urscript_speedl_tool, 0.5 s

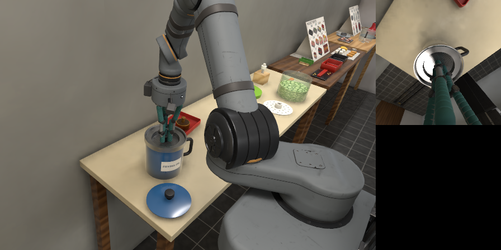R -16 532 737, 0 100 1, 65 -1 76, 12. Base. Camera 1462, 6 54 84, 99 -11 0

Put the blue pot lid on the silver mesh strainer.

speedl(in_tool([-0.002, -0.002, -0.039, 0.00, 0.00, 0.00]), a=5)
rq_move(186)
set_base([0.000, 0.000, 0.000])
